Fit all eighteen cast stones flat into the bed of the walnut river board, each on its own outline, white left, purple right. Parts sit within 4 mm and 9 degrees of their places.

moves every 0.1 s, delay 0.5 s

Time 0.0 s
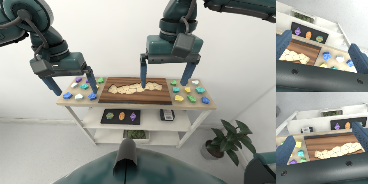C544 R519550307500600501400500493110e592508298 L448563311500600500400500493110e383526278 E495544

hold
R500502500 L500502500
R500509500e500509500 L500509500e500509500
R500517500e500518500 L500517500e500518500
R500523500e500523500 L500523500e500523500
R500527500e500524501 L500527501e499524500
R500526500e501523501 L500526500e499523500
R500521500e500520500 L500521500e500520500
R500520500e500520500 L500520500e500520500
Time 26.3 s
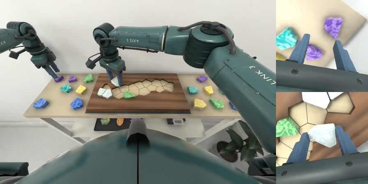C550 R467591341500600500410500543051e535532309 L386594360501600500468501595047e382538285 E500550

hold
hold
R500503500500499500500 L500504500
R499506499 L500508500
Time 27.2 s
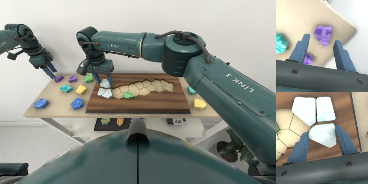C550 R459593340500600501401500517051e525535306 L382597362500600500465500594047e383539286 E500550

R500504500 L500505500
R500502500
hold
hold
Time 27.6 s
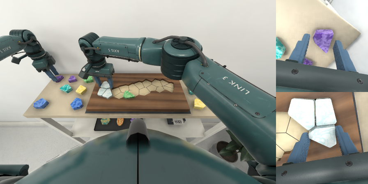C550 R459598340500600501401500517051e525537306 L382602362501600499465501594047e383542287 E500550

R500501500500500501510 L500500500500500500483
R500501500500500501505
hold
hold
R500497500 L500496500
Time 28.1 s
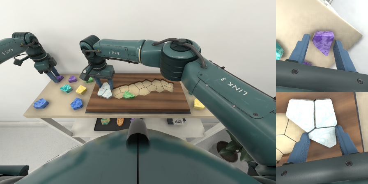C550 R459599340500600501401500517051e525538306 L382604362501600500465501594047e384542287 E500550

R500492500 L500490500500500500491
R502488500500501500500 L503484500500502500500
R505488499 L507480499500505500500
R514490497500504499500 L518480497500513500500
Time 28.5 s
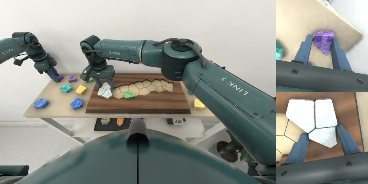C550 R459599340499600501401499517056e525538306 L382604362501600500465501594036e384542287 E500550

R527493495499508500500 L533481495500524500500
R540496493499512500510 L549485493500535500500
R548499491499514500500 L560490492500543500500
R552500490500515500500 L565495491500548500500
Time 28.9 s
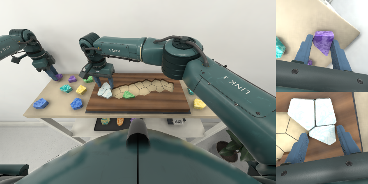C550 R460596340499600501402499518056e527535306 L383599362501600500467501594036e383540286 E500550

R553500490500516500500 L566498491499548499500
R554500490499516500500 L566500491499548499500
R553500490499516499500 L566500491500548500500e518497518
R554500490499516499500 L566500490500548500500e522496521
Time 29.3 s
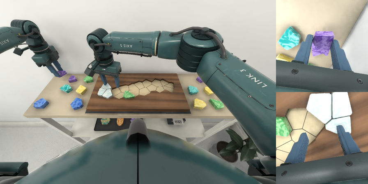C550 R472593338500600501405500530063e545532311 L399592359500600500508500600036e382538285 E500550

R554500490499516500500 L566500490500548500500
R553501490499516500500 L565500492500548499500
R553501490499516499500 L567500493500549499500
R554501490499516499500e546496476 L567500494500549500500
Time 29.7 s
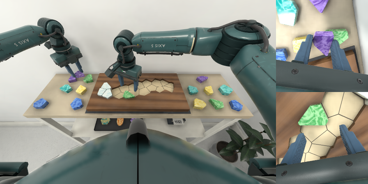C550 R495593333499600501414499551066e569530311 L427591355500600500572500570036e388537291 E500550

R553500491500515500500 L565500496500548500500
R553499490500515500500 L566500498500548500500
R553500490499515499500 L566500498500548500500
R553500490499516499500 L565500498500548500500
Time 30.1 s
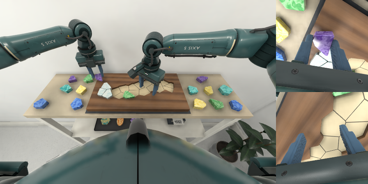C550 R518593328499600501429499570066e591530303 L456591350500600500600500504036e401537301 E500550

R553500490500516500500 L565499498500548500500
R553500490500516500500 L566500498500549500500
R552501490499515500500 L566500498501549499500
R550502491499514499500 L562502498501546499500
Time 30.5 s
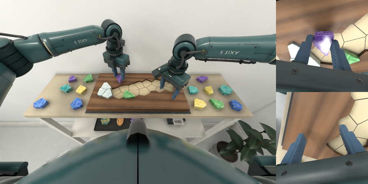C550 R541593324499600501447499585066e610529290 L484591348500600500578500437036e422537310 E500550

R544503492500513499500 L554503498501540500500
R533504494500510499500 L541504499500531500500
R519504496500506500500 L524504500500518500500
R508503499 L510503501501508500500
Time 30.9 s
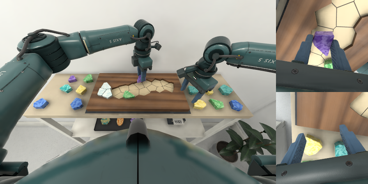C550 R563593319499600501468499595066e624532272 L513591346499600499516499401036e449537313 E500550

R502501500
L500500501500501499500
hold
hold
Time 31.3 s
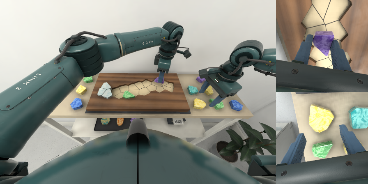C550 R580594316500600500485500599066e629535260 L533592345500600499464499407036e468538308 E500550

B499498500
B499491500
B500482500
L501500500500500501500 B501477500
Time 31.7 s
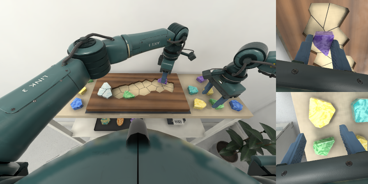C550 R581595316500600500486499599066e630535259 L535593345500600500460500408036e469538308 E500550

B500477500
R500500500 B500481500
B500490500
hold
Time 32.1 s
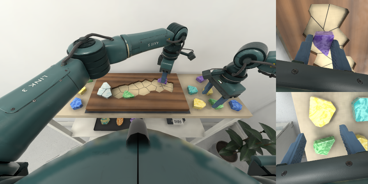C550 R581595316500600501486499599066e632535259 L535592345501600500460500408036e471538308 E500550

hold
hold
hold
hold
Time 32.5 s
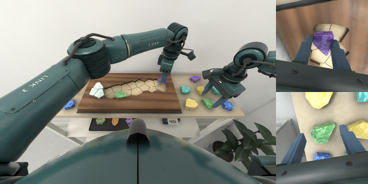C550 R581595316499600501486499599066e630535259 L535592345500600500460500408036e469538308 E500550

hold
R500504500 L500504500
R500509500 L501508499
R500512501 L501511499
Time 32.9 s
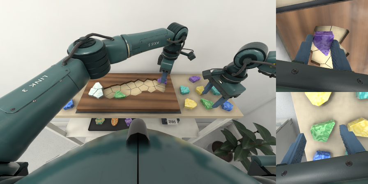C550 R581595316500600500486499599066e630535259 L535592345500600500460500408036e469538308 E500550

R499513500 L500512500
R499512500 L500511501
R500510500 L501509501
R500507500 L501507500
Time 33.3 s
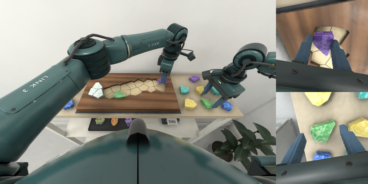C550 R581597316500600501486499599066e630535259 L535594345500600500460500408036e469539308 E500550

R500505500 L500505500
hold
hold
hold
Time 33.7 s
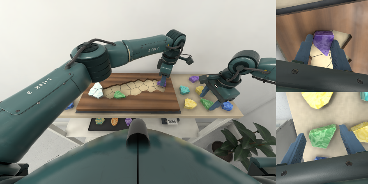C550 R581602316500600500486500599066e630537260 L535599345500600500460500408036e470541308 E500550

R500500500500500500484 L500501500500500500510
L500501500500500500504
hold
hold
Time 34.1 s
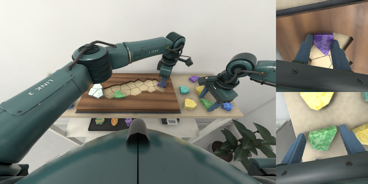C550 R581603316500600501486499599066e629537260 L535600345500600500460500408036e470542308 E500550

R500496500 L500497500
R500490500500500500491 L500491500
R498484501500501500500 L498487500
R496480502500504500500 L494487501
R488479504500510499500 L482490502500502500500
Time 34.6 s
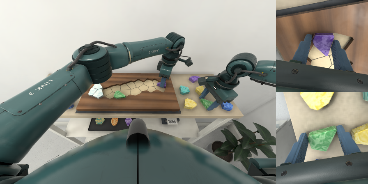C550 R581603316500600501486499599056e629537260 L535600345500600500460500408040e470542308 E500550

R476481507500518499500 L465493503500504500500
R465485510500527500500 L449496505500505500512
R459490511500533500500e482490535 L438499506500505500500
R456495512500535500500e477489538 L434500505499506500500
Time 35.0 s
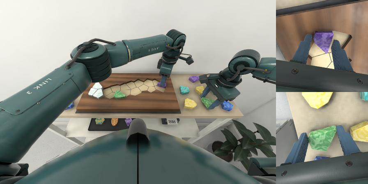C550 R580598316500600501487499599055e629536260 L535596345500600500460500408040e468540308 E500550

R454498513500536501500e472491539 L431500505499507500500
R454500513500537501500 L430501506499507501500
R456500513500537500500 L432500506499507501500
R455500513500537500500 L432500505499506501500
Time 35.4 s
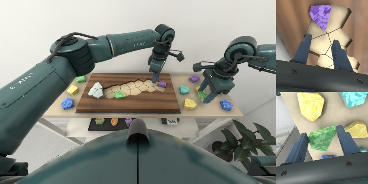C550 R569591319500600501519499598055e624532272 L518594347500600500455501411046e447538313 E500550

R454500513500537500500 L431500505500506500500
R454500513501537500500 L432501506500507500500
R455500513501537501500e462494524 L432500506500507500500
R455500513501537501500 L432500505499506501500
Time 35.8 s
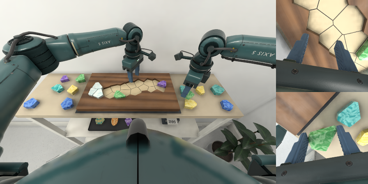C550 R550590325500600500566500575055e611529288 L489593350500600500446500416052e421538310 E500550

R454499513500537500500 L431500505499506501500
R455500513500537500500 L432500506500507500500
R455500513501537500500 L431500506500507500500
R455500513501537500500 L432500505500506501500
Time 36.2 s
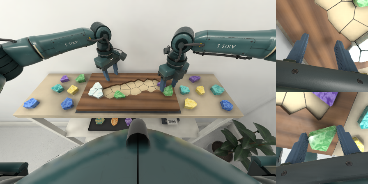C550 R530590331501600500596499530055e595527301 L460593353501600500438501422052e400539301 E500550

R455501513500536501500 L433501505500506501500
R457502512500534501500 L436502506500506500500
R463503510501530500500 L445503505500506500500
R473504508501523500500 L459504503500504501500
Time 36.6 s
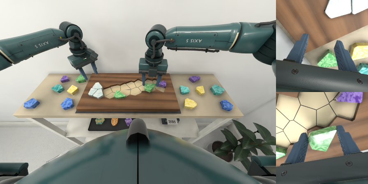C550 R511590337500600500597500474055e576527309 L430594356501600500430501428052e387539291 E500550

R484504505501514501500 L475504502500502501500
R493503502500506501500 L489503501
R498501501500502500500
hold
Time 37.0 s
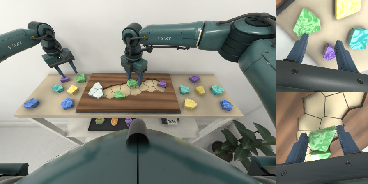C550 R492590343500600500572500430055e557528311 L402594359501600500424501434052e382539285 E500550

hold
hold
R501503499 L501503501500501500500
R501507499500501500500 L501508501
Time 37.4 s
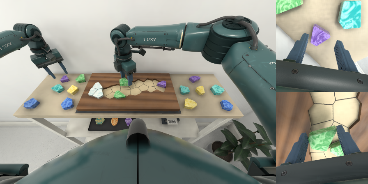C550 R486592345500600500557500418055e552529312 L392596360500600500422500437052e382540285 E500550

R501510499 L501512501
R500512500 L501513501501500500500
R500511500 L500513500
R500509501 L500511500
R500507501 L500507500
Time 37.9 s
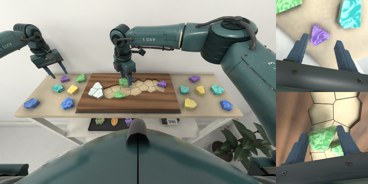C550 R486593344500600501557500418055e552529312 L393597360500600500422500437052e382541285 E500550

R499505500 L500504500
hold
hold
hold
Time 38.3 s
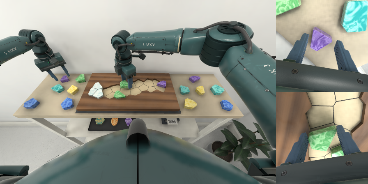C550 R486597344500600500557500418055e552532312 L393602360500600501422501437052e382543285 E500550

R500501500499500500510 L500500501500500500483
R500501500500500500504
hold
hold
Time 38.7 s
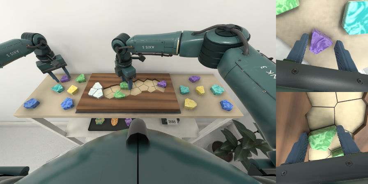C550 R486599345500600500557500418055e552533312 L393604360500600501422501437052e382543285 E500550

hold
L500500500500500500492
R500497500 L500497500
R500491500 L500491500
R502488500 L502484499
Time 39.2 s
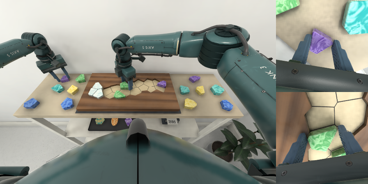C550 R486599344500600500557500418059e552533312 L393604360500600501422501437040e382543285 E500550

R505487501499501500500 L506480499500500500504e499488500
R513490503499505500500 L518479499500499500500e501489502
R524493505500510500500 L534481498e503493504
R534496506500513500500 L548486497499498500500e507495506
R541498507500516500500 L557490496499497500500
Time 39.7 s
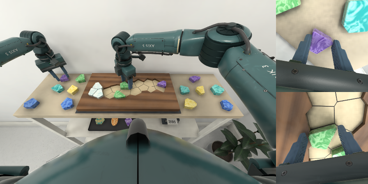C550 R486596344500600501557500418059e552531312 L393600360500600501422501437040e382542285 E500550

R545500508500517500500 L562495496500497500500
R546500508500518500500 L563498496500497499500
R547500508500518500500 L565499495500497499500
R546500508500518500500 L564500495500497500500
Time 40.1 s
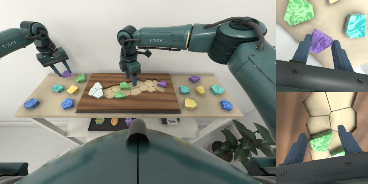C550 R496593346500600500546500411059e561529312 L406592359500600501423500436040e383538287 E500550

R546500508500518500500 L564500496500498500500
R546500508500517500500 L563500496500498499500
R547500508500518500500e529498487 L564500495500497499500
R546500508499518500500e525497487 L563500496500497500500
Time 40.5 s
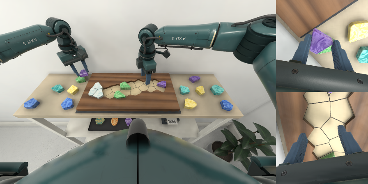C550 R515593349500600500521500402059e577528309 L433591357500600500426500432040e390538294 E500550

R545500508499518500500 L563500496500497500500e544495520
R546500508500518499500 L564500496500497500500e546495517
R546500508500517499500 L564500496500497499500
R546500508500517500500 L563500495500497499500
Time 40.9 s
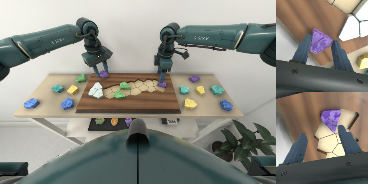C550 R535593352499600501494501400059e591527303 L461591354500600500429500430040e404538303 E500550

R547500508500518500500 L564500495501497500500
R547501508500518500500 L564500496501498500500
R543502507500517500500 L559501496501498500500
R538504507500515499500 L553503497500498499500
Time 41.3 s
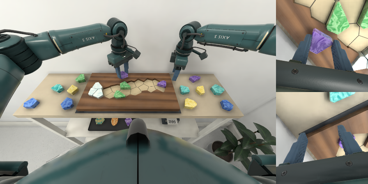C550 R555592356500600500468500405059e600527297 L488590352500600500432499426040e424536311 E500550

R528504505500511499500 L540504498500498499500
R516504503500506500500 L523504499
R507502502500503500500 L509503500
R502501501 L503501500501500500500
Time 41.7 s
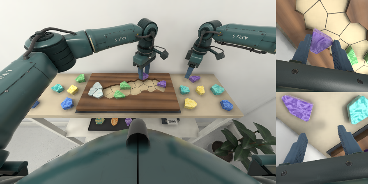C550 R574593359499600500444500417059e607528292 L515591349499600500435499424040e449536313 E500550

hold
hold
L499500500
R500502500 L499502500
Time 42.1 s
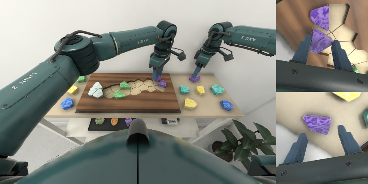C550 R583594360499600500435500424059e609530291 L527592348500600499437500423040e461537310 E500550

R500505500 L500505500500501500500
R501510501 L500508499
R501513501501500500500 L500511499
R500513500 L500512500
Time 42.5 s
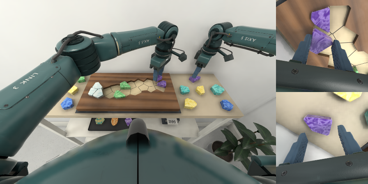C550 R583595360500600500435500424059e609530291 L527592348500600500437500423040e461537310 E500550

R500511500 L500510501
R500508500 L500507501
R500505500e498499503 L500506501
R500503500
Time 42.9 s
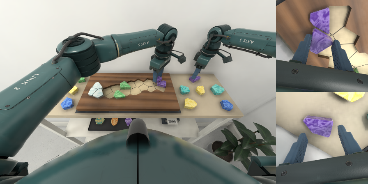C550 R583598360500600501435500424059e609531291 L527596348500600500436500423040e461539310 E500550

L500501500
hold
L500500500
hold
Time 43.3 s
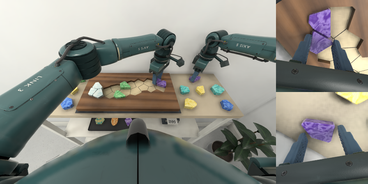C550 R583602360500600501435500424059e609533291 L527599348500600500436500423040e462541310 E500550

R500500500500500500484 L500500500499500500510
L500500500499500500504
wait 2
R500497500 L500497500
R500491500 L500492500
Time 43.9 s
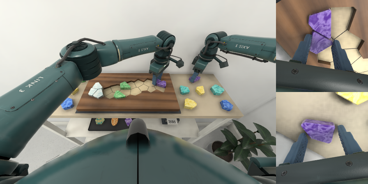C550 R583603360500600501435500424059e609533291 L527600348500600500436500423040e462541310 E500550

R498484500500499500490 L498489500501501500500
R497480499500496499500 L493488499500502500500
R491479496500490499500 L481490498500505500500
R484481492499481500500 L466493497500509500500
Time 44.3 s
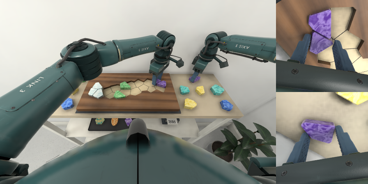C550 R583603360500600501435500424051e609532291 L527600348500600499436499423044e462541310 E500550

R477485490499472500500 L451496495500514500510
R471490488500466500500 L439499493499517500500
R469494486500463500500 L433500492499518500500
R469497486500463500500 L432500492499518500500
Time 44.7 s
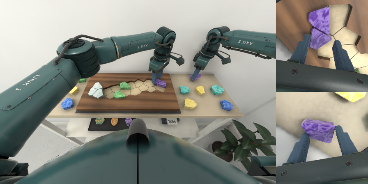C550 R582596360500600501438501421051e609529291 L525595348500600500434500425044e457539311 E500550

R469500486499463500500 L432500492499519500500
R468501486499462500500e492496506 L431501492499519500500
R467500486500461500500 L431501492499519500500
R468499486500462500500 L431501492499519501500
